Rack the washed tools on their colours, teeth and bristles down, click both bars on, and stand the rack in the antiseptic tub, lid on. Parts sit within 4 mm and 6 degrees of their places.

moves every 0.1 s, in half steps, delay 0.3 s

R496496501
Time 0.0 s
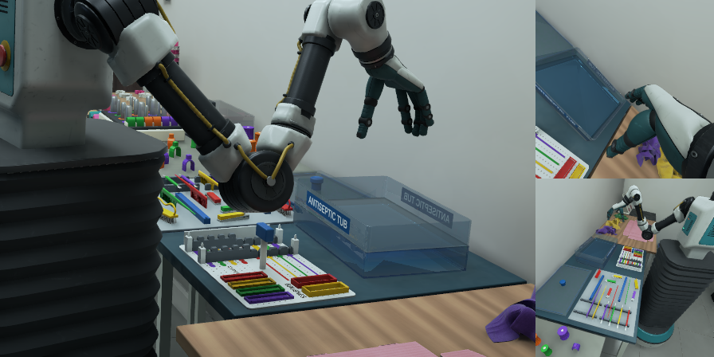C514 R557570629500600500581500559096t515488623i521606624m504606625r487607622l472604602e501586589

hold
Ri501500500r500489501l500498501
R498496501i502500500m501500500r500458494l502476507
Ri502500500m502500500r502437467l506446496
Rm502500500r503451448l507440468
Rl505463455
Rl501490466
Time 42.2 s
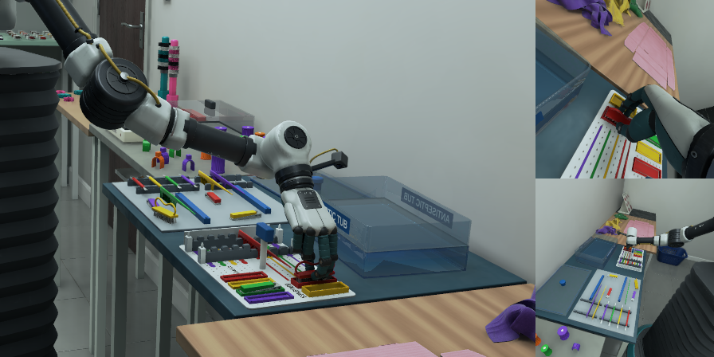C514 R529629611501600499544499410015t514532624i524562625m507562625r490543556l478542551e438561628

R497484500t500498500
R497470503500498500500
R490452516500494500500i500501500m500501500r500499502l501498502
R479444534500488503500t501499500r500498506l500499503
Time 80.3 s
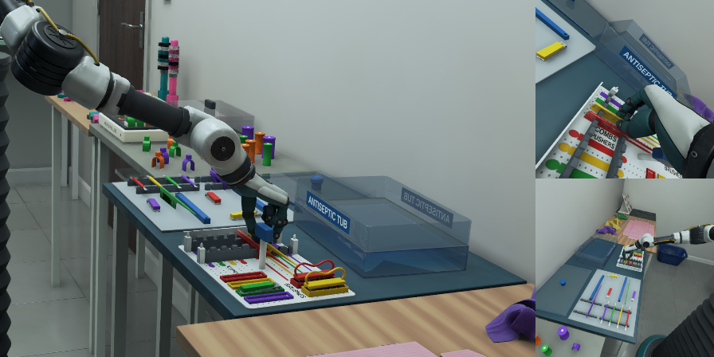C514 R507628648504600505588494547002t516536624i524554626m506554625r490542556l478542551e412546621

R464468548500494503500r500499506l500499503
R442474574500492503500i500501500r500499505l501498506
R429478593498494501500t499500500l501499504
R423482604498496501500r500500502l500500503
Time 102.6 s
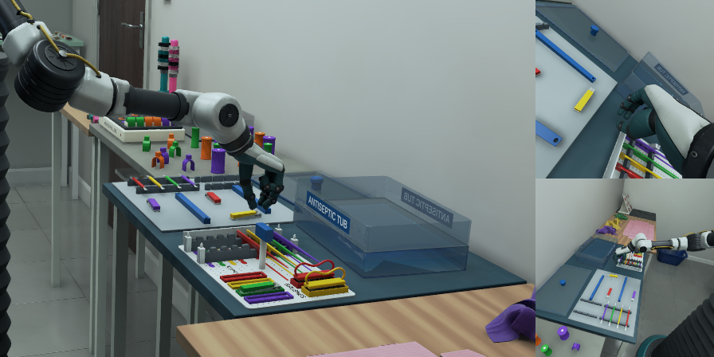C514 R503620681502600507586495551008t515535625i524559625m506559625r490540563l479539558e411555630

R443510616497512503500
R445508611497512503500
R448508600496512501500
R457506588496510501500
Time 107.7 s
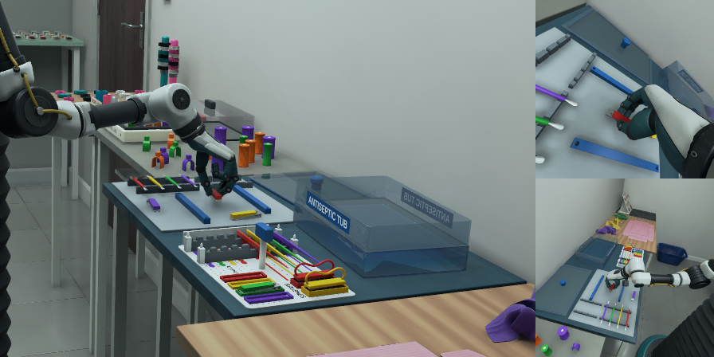C514 R480626721500600497597500526009t515536624i524560625m506561624r490540561l479540555e390580671

R505482363496550501500l500500498
R506482364496550501500t501514495m499493497r499501498l500501498
R509484365497552500500t501516495i499492498l500501499
R511486363498552501500t502517494m499492497r500501499
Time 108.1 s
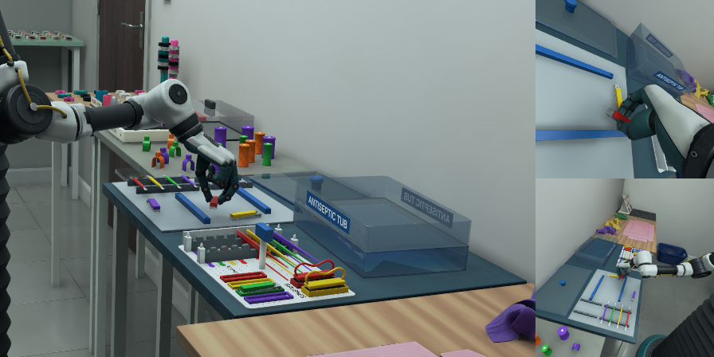C514 R482623690498600495599501488009t515536624i524560625m507560624r490541557l479541552e392575647

R514488363500552500500i498491497r500502499
R516488364500550500500t502515494
R521492363500550500500t501514495i499492497m500493497
R525494364502550499500t501513495
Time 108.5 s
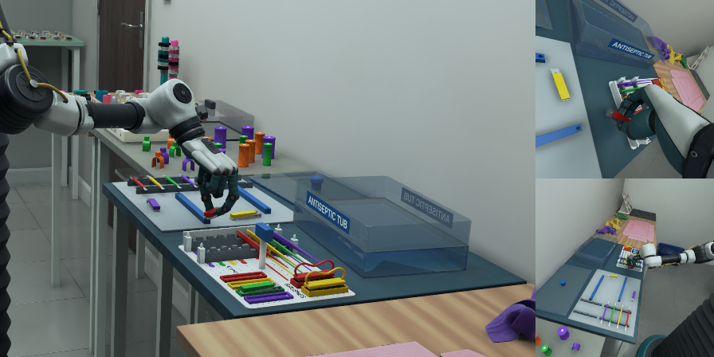C514 R484620662496600495589501454009t515537624i524561625m506561625r490542556l478542551e398562627

R532498367500552497500i499493498
R538502371502550496500
R541510387502544496500
R540514407501534494500
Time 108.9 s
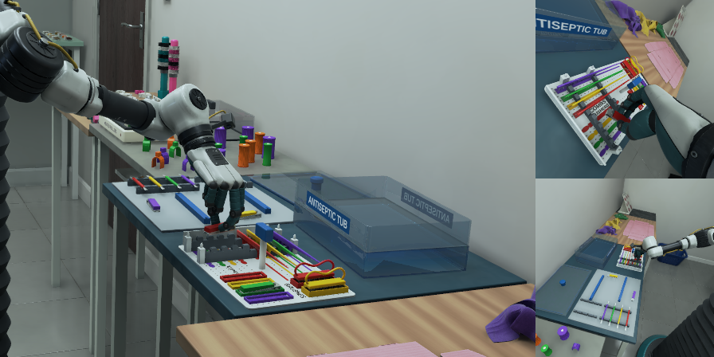C514 R489620635496600498568501427009t515536624i524560625m506560625r490543556l478542551e406546616

R531522435501524494500
R523524460499516496500
R513524481500508497500
R505520493499504498500
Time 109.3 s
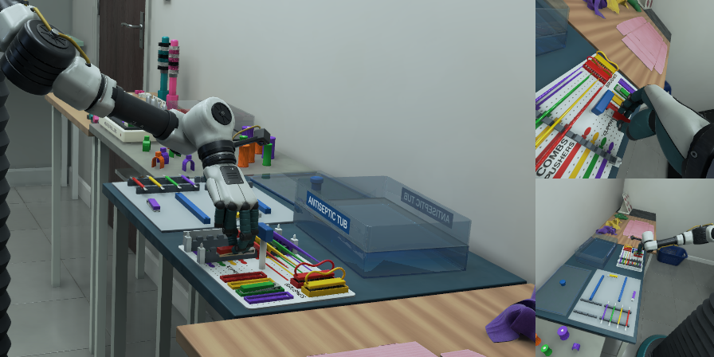C514 R497623615499600500547501412009t515536624i523560625m506560625r490543556l478542551e409547620

R500510500
R497502503499500498500
hold
hold
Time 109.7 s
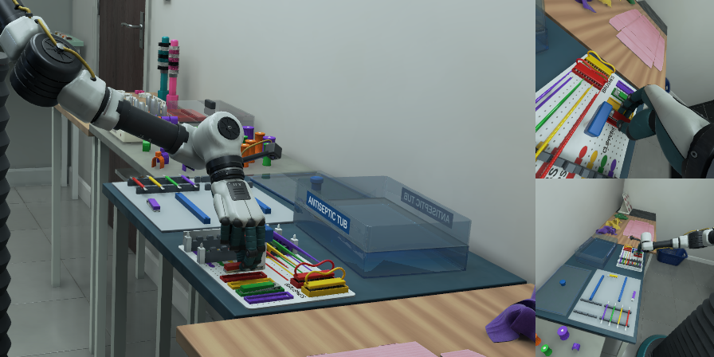C514 R499628612500600500543501410009t515536624i523560625m506560625r490543556l478542551e410553626

hold
hold
hold
R498494504
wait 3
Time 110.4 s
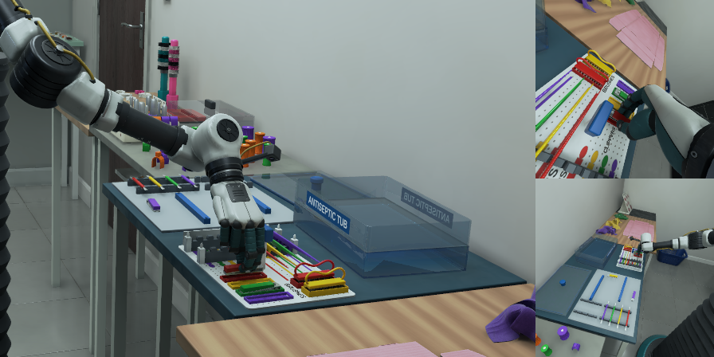C514 R499628612500600500544500410009t515536624i523560625m506560625r490543556l478542551e410553626

R497500503
R497506503
R497508503
R498508501500498500500
R498504501
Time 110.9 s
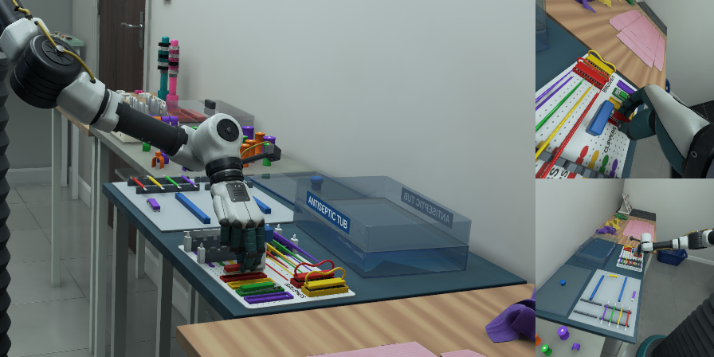C514 R499629612500600500544500410009t515536624i523560625m506560625r490543556l478542551e410553627

R498502501
hold
hold
hold
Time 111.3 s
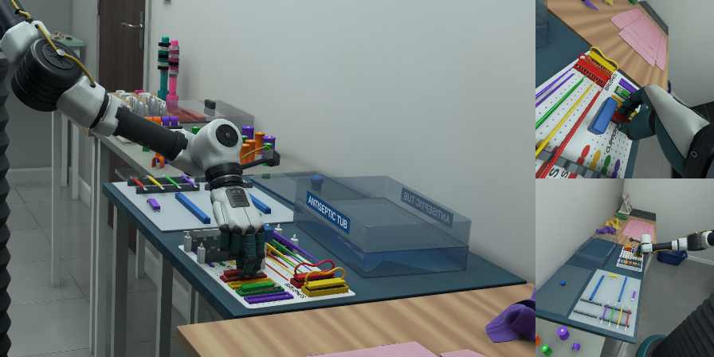C514 R499631612500600500545500411009t515536624i523560625m506560625r490543556l478542551e410555628

R497496503t500507498i500496499m500496499
R497498503t500499500i500499500m500499500
Rt500498500i500502500m500502500
R497496503
R497486503i500502500m500502500
R495472507498502501500
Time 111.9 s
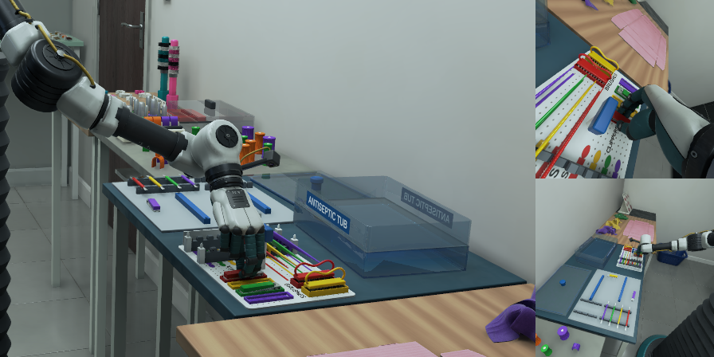C514 R499631612500600500545500411011t515534624i524560625m506560625r490543556l478542551e410555629

R488460529496506501500t500499500r500499501l500500501
R477456556496512501500t500498500r500498504
R468460589494516502500t500497500l501498505
R469466612495516504500r500499507l500499503
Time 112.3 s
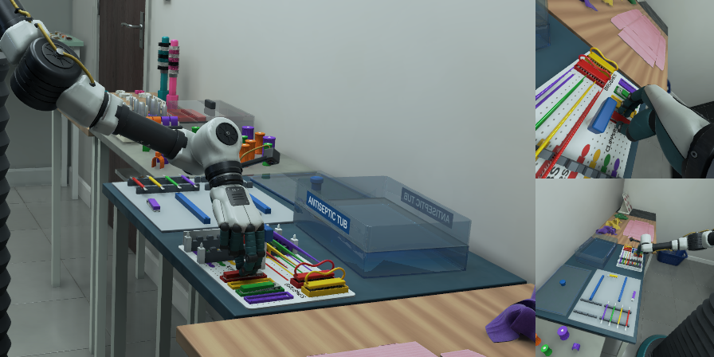C514 R499628613500600500544500410014t515534624i524563625m506563625r490543556l478542551e410553626

R473474630495514504500r500499505l501497504
R481482633495510504500t500499501m500501501r500500503l501498503
R488490635497506503500r500500502
R494494636r500500502
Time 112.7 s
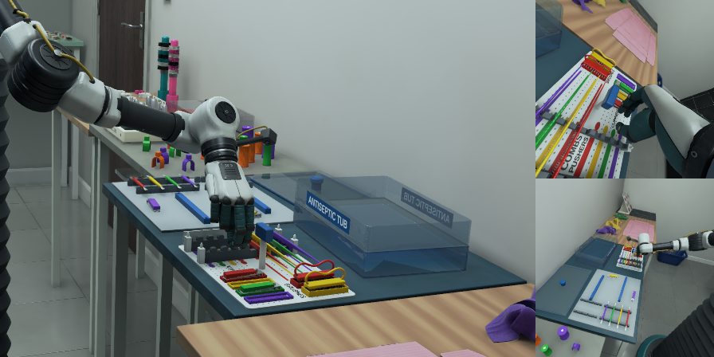C514 R493621631498600496535497406017t515531624i524563625m506563625r490541562l478540555e409559632

R499498633500496500500l500501501
R507502633500492500500r500500501
R514506632502486499500l500501501
R517508626503484497500l500500501
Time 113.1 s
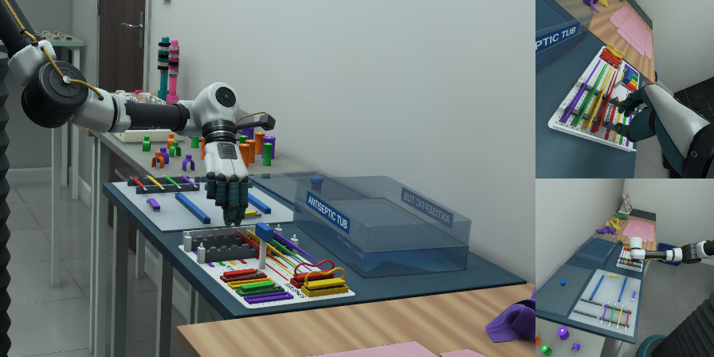C514 R491620657497600494531496405018t515530625i524563625m506564626r490540565l479538558e409569656

R517510614504482499500
R517510598506480498500
R514508577506482498500
R512508561505484496500
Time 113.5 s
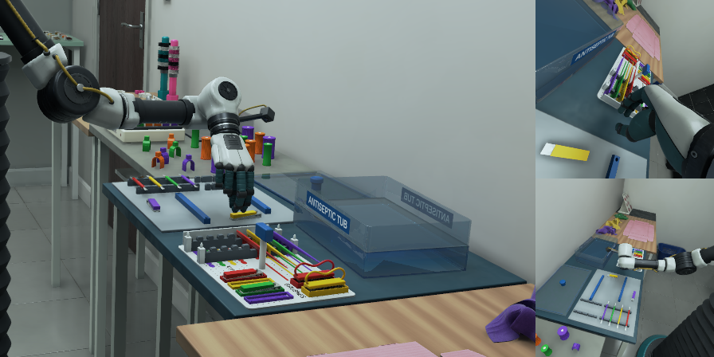C514 R494621683498600495540497408018t515530625i524563625m506564626r490540566l479539559e411569679

R507506543505488496500
R503504526504492499500
R500500513504496499500
hold
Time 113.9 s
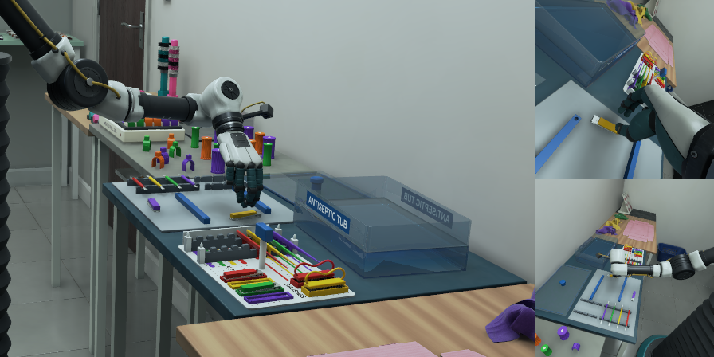C514 R498624698499600498551499414018t515530625i524563625m506564626r490540566l479539559e411567688

hold
hold
hold
hold
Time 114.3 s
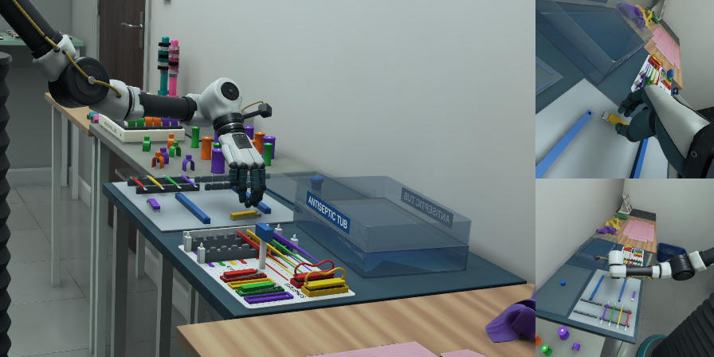C514 R498625701500600500553500415018t515530625i524563625m506564626r490540566l479539559e411567689

R497496497
hold
R497496497
hold
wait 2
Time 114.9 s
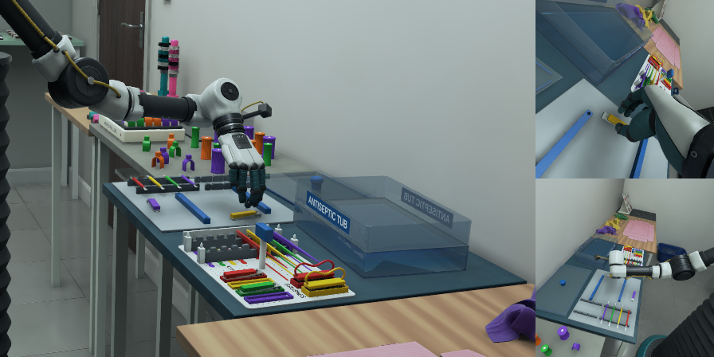C514 R498625700500600500553500415018t515530625i524563625m506564626r490540566l479539559e411567688

R497502500t500498500i500503500m500502500
R497508500
R496516501i500502500
R496518501
R496516501
R497510500
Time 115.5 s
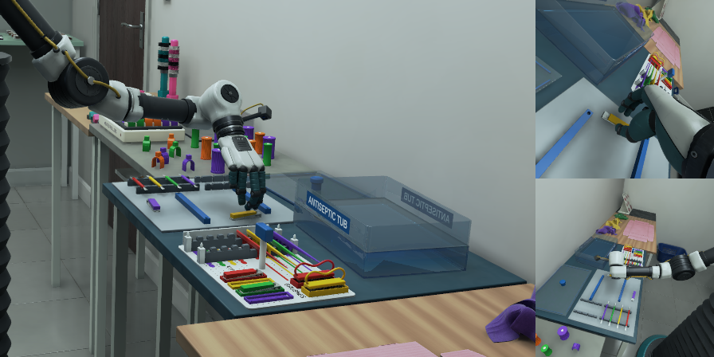C514 R498627700500600500553500415022t515528625i524565625m507565626r490540566l479539559e411567689

R497506500
hold
R497500500
hold
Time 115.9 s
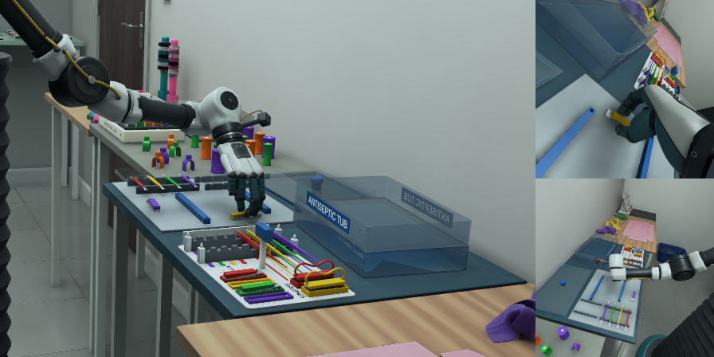C514 R498630700500600500553500415022t515528625i524565625m507566626r490540566l479539559e411566690

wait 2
Rt500507500i500495500m500494500
R499496498
Ri500495500m500494500
Rt501504499i500498500m500498499
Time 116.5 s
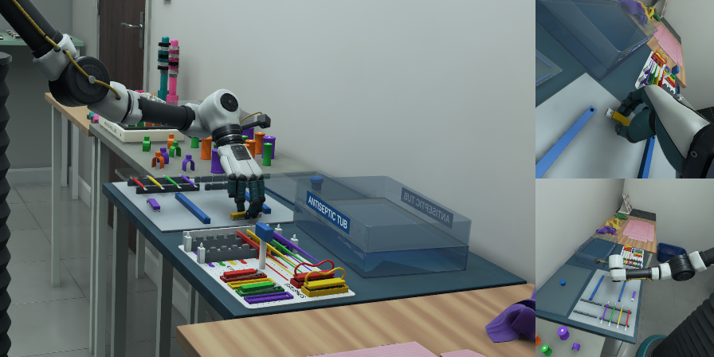C514 R498631700500600500553500415022t515528625i524565625m507565626r490540566l479539559e411566690

R497498500498500501500t501508497i499497499m500496498r500500498l500501499
R497496500t501509497r500500497l501500497
R496486498t500507498r500500497l501501497
R494476490t500508498i500496499m499496498r500500497
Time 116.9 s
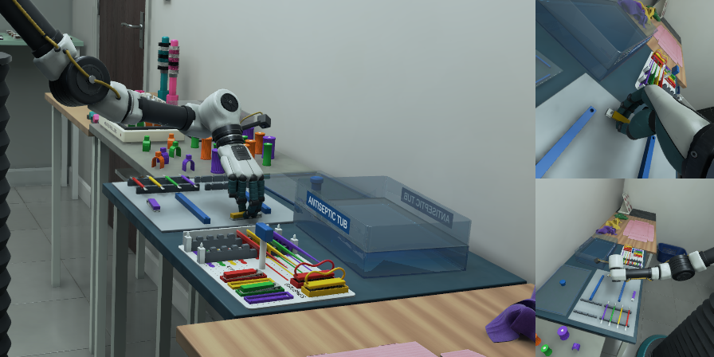C514 R498631700500600500553500415011t515534625i524561626m507560626r490540566l479539559e412566690

R488470463500502503500t500509497r500500497l501500498
R479470434497502505500t501510497i499495498m499495498r500500497l500500498
R473468405497504505500t501509497r500500497l500500498
R469470388498504507500r500501497l500500498
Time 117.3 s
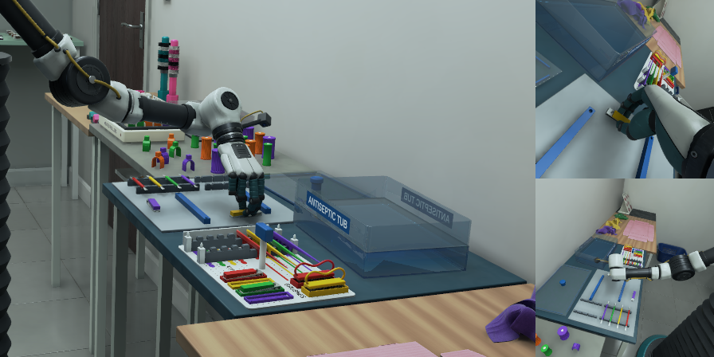C514 R498628699499600500553500415010t515535624i524560625m506560625r490540562l479540556e411567687

R470472377499506506500
R473476374498504504500t501511497i500495499m500494498r500501498l500501498
R479480375498504501500t501512496i500494498
R484484375498504501500r499501499
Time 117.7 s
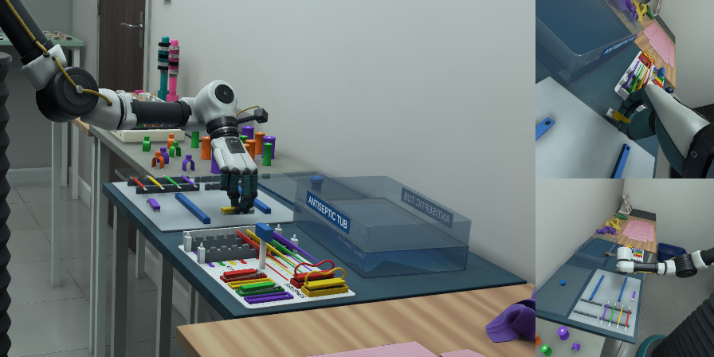C514 R493624683496600498551501414010t515535624i523560625m506560625r490541559l479540554e408571672

R492488371i499495498r499501499l500501499
R500492372500504500500t501510497
R510498372i499495499r500501499
R517502374502504499500
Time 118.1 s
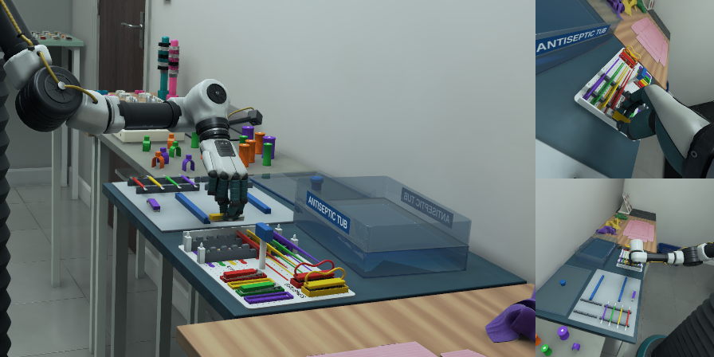C514 R489620654494600498548501412009t515535624i524560625m506560626r490542557l478541552e406564638

R528508378500504497500
R535512382501504494500t500509497
R540516399501504494500t500509498i499496499m500495498
R540516417501502494500t500508498
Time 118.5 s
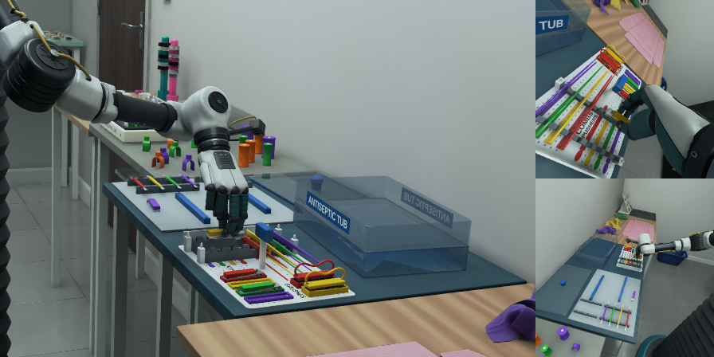C514 R491621629494600499546502411010t515535624i524560625m506560626r490543556l478542551e409550621

R532518442501502494500m500496498
R523516462t500507498i500497499
R513514481t500506498i500498499m500497498r500500501l500500501
R506510492500500497500t500505499m500497499r500500502
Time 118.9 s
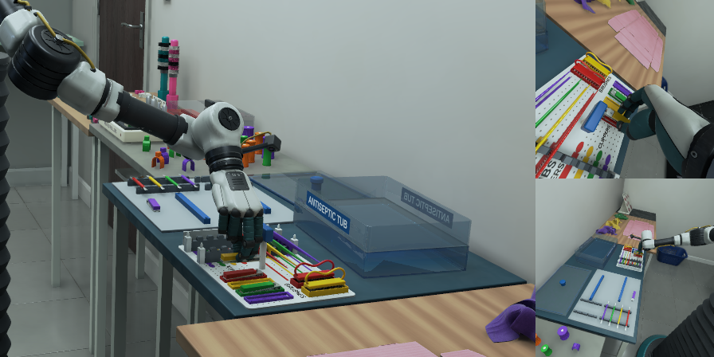C514 R500624609498600500544501410010t514535624i524560625m506559626r490543556l478542551e412550624

Rr500499502l501499502
R498498501499500498500t501507498i499497499
hold
Rt501506498i499498499
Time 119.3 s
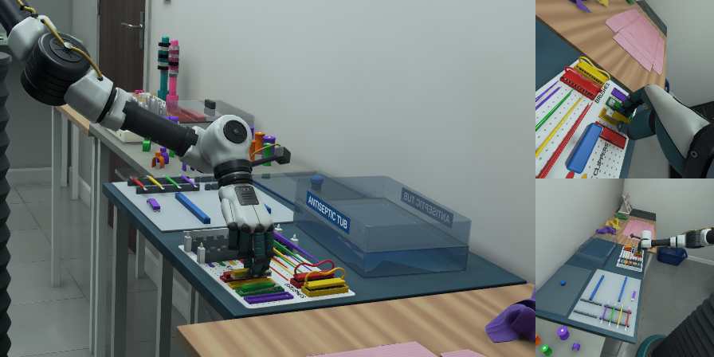C514 R503628605499600500544501410010t514534624i524560625m507560625r490543557l478542552e414552629

hold
Ri500497499
Rt500508498i500496499m499495498r500501500l500500499
R495494504t500509497i500495499r500501499l500501499
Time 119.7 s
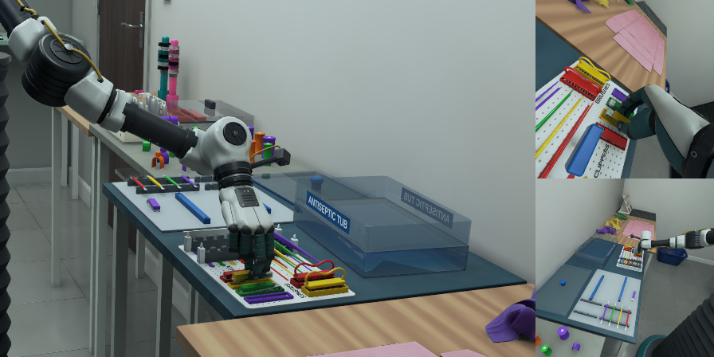C514 R503628604500600500544500410010t515535624i523560625m507560626r490542558l479541553e414552630

Rr500501498
R495494504i499496499l500501499
hold
hold
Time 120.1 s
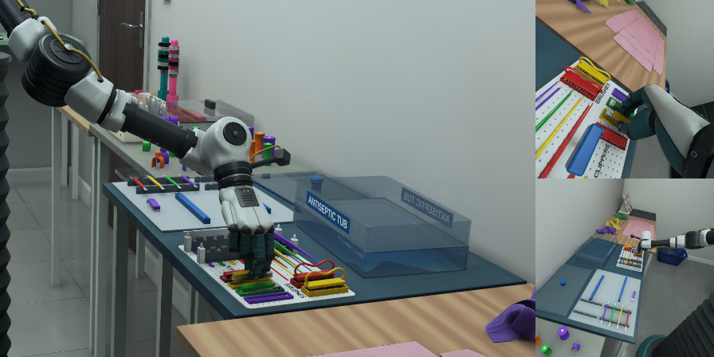C514 R503628605500600500544500410010t514535624i524560625m506560626r490542558l478541552e414552630

hold
R498498501500498500500
R498504501
R497508503500498500500
